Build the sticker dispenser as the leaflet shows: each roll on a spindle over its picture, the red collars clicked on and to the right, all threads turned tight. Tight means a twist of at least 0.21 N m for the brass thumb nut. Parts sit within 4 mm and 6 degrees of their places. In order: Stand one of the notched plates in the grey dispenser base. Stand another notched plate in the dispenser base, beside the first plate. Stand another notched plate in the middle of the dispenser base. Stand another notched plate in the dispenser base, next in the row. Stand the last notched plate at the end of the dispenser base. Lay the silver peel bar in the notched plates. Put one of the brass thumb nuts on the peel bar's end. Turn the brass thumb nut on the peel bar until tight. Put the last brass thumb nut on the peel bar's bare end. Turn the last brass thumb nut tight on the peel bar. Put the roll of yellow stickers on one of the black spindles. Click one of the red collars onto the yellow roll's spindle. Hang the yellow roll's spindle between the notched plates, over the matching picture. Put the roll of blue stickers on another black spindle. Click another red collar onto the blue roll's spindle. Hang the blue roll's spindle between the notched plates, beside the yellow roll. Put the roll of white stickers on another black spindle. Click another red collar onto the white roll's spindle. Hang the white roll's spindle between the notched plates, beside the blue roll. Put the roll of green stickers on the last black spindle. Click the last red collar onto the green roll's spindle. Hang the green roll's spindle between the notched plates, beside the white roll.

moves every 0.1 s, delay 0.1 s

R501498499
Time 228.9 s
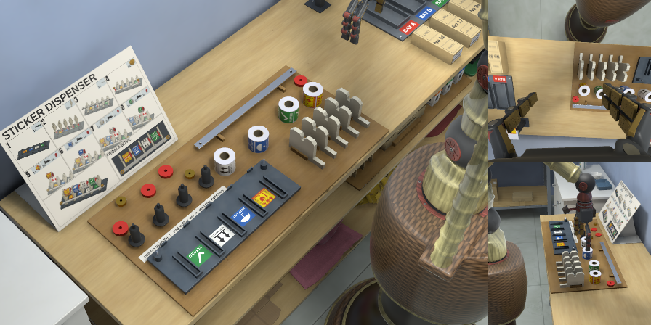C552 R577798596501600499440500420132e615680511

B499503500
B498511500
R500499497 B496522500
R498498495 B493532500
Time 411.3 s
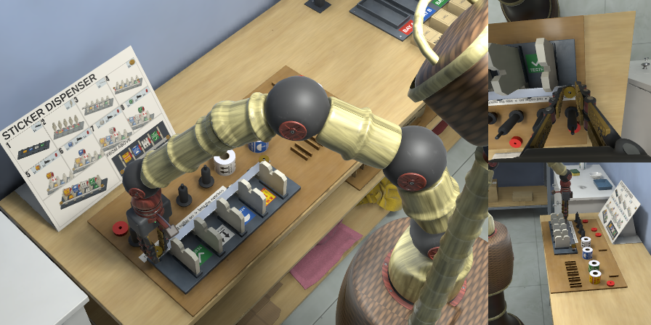C552 R447853461501600500429501429025e523713446

R500498501500509501500
R500498501500516501500
R500498501500512501500
R500498501500505501500
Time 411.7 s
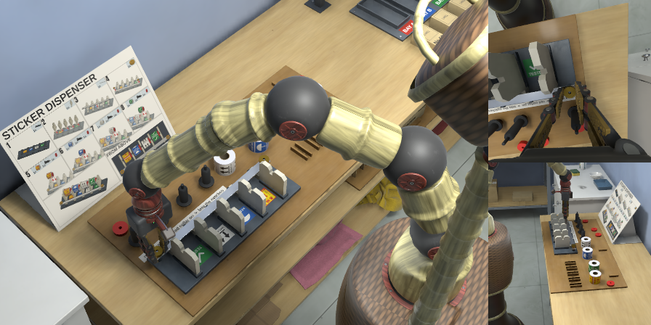C552 R447853461501600499421500439025e523713447

hold
hold
R501498500500500500500
hold
hold
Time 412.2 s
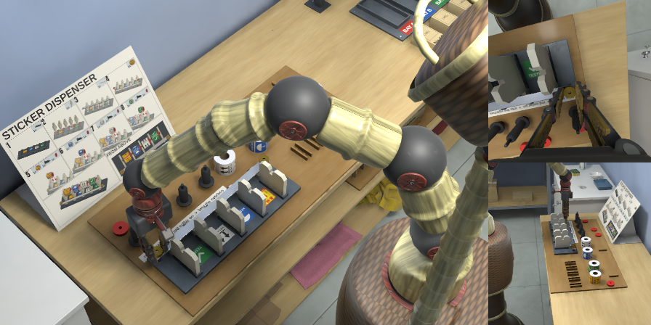C552 R447853461501600499420500440025e523713447

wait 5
R502498500500500500510
R502498500500500500509
hold
hold
hold
hold
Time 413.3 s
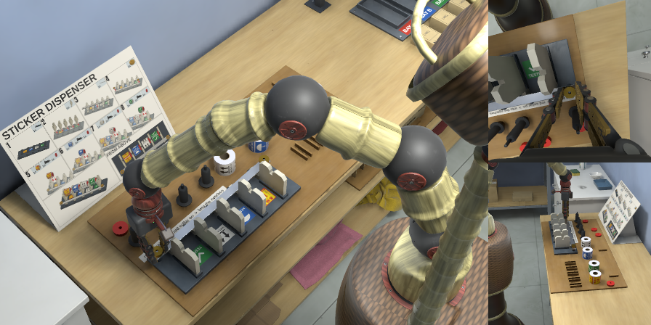C552 R447853461501600499420500440028e523713446

hold
hold
R501492501500501501500
R501483502
R502470503
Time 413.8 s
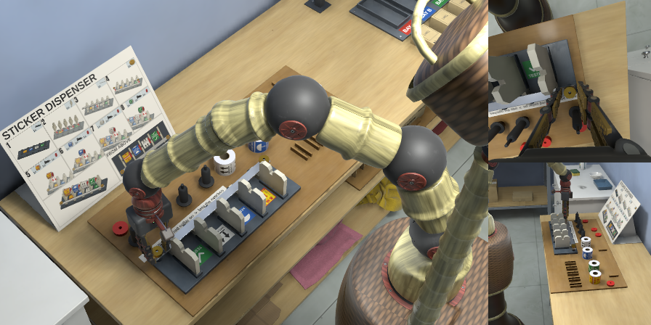C552 R447853461501600499420500441034e524712446

R506462506500502500500
R516468519500505500500
R527481533500509499538
R533493542500511499500
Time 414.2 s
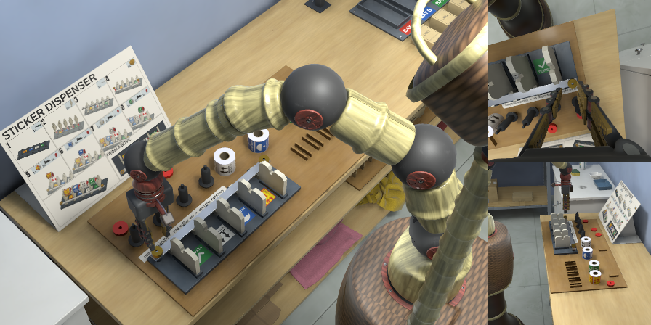C552 R449840465500600500417500444034e531705447

R533497544500512500500
R535499543501512500500
R535498543501511499500
R534498543501511499500
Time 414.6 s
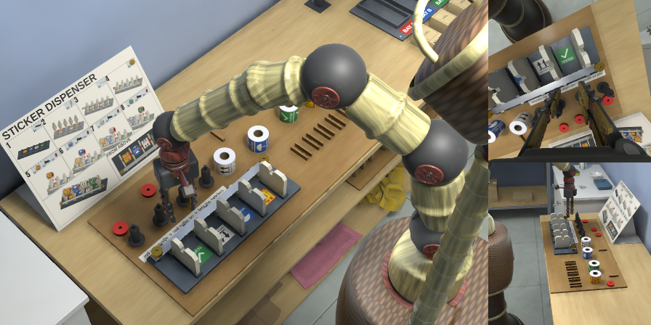C552 R463838483500600499409499458044e539701454

R534499544500512500500
R534499544501512500500
R535499544501511499500
R535498543501511499500
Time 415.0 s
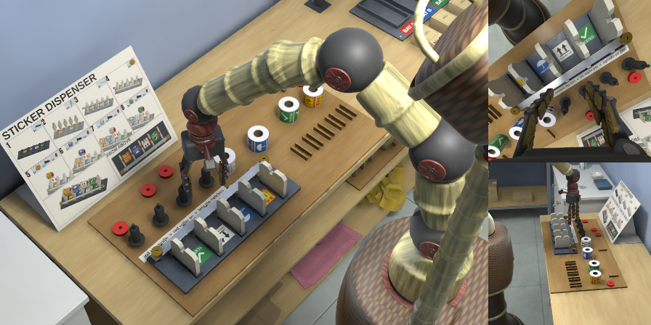C552 R477838501500600499403499474072e546699462

R534498543501512499500
R534498544501512499500
R534499544501511500500
R534499544501511500500
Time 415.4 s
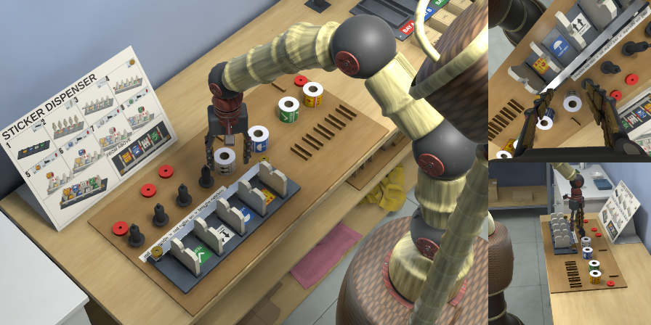C552 R491838520500600499400500491072e552699470

R535498543501512499500
R535498544501512499500
R534499543500511499500
R534499543500511500500
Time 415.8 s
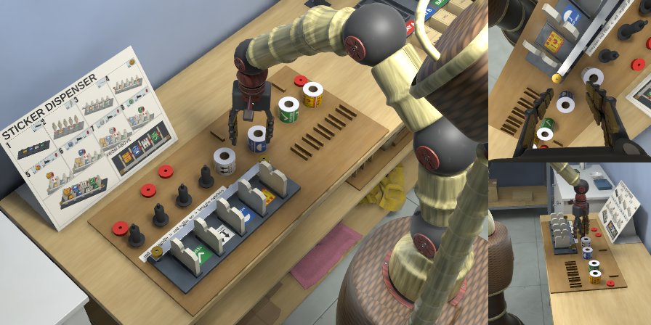C552 R505838538500600500400500508072e558700478

R533498544501511500500
R534498543501512499500
R534498542501512499500
R533499542501511499500
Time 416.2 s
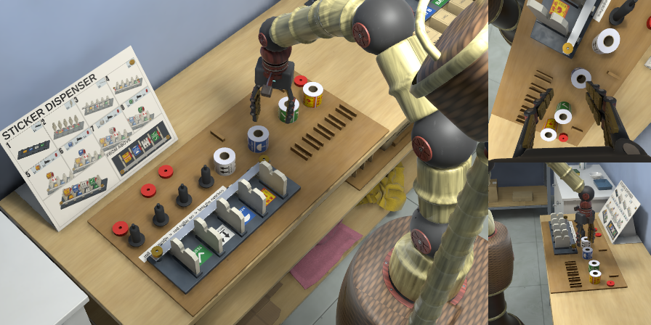C552 R519838557500600499403500525072e563703487

R533499543501511499500
R533498543501512500500
R533498542501512500500
R533498541502511499500
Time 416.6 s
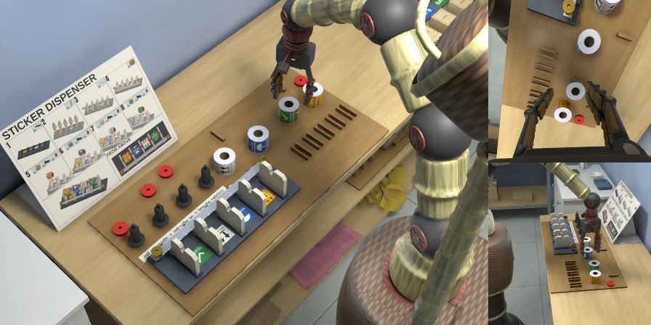C552 R533838576500600499409501541072e569707498

R532500540502511499500
R526511532501509500500
R518520523501506500500
R509522511501503499500
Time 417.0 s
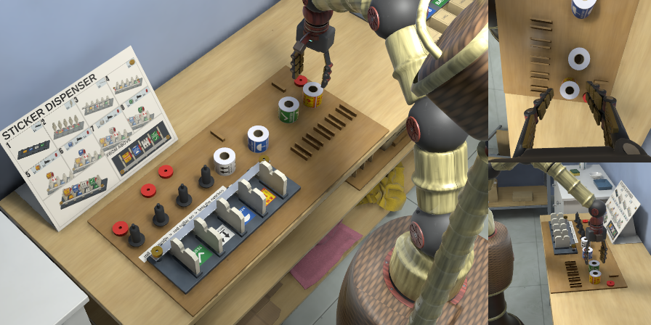C552 R546840592500600499417500555072e574714508

R503515503
R500507498
R499500498501500500500
hold
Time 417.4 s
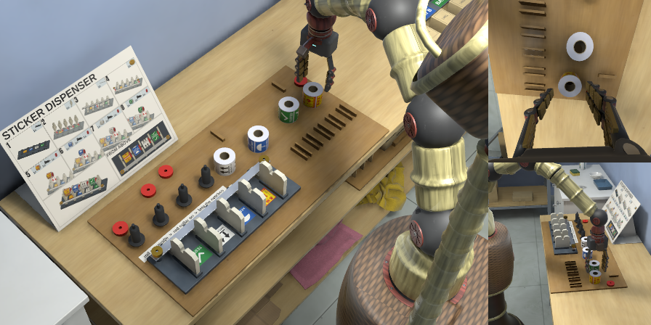C552 R549848596501600500418501557072e574719512

hold
hold
hold
R499498497
hold
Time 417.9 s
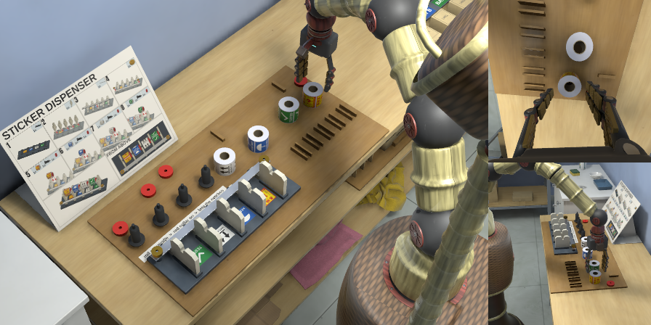C552 R549848596501600500418501557072e574719512

R499498497
hold
hold
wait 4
R500503499
